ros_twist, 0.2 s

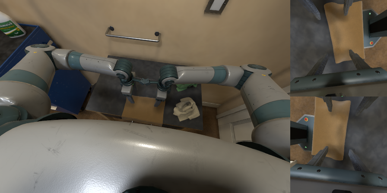R 395 -24 836, 0 9 -100, 100 -2 0, 84. L 396 127 836, -1 -9 -100, -100 2 0, 85. Base. Camera 115 10 1470, 41 6 -91, 15 -99 0

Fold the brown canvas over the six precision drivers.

right_twist: {linear: {x: 0.002, y: -0.004, z: -0.078}, angular: {x: 0.00, y: 0.00, z: 0.00}}
right_gripper: {position: 0.082}
left_twist: {linear: {x: -0.006, y: -0.003, z: -0.078}, angular: {x: 0.00, y: -0.02, z: 0.00}}
left_gripper: {position: 0.082}
cmd_vel: {linear: {x: 0.000, y: 0.000}, angular: {z: 0.00}}
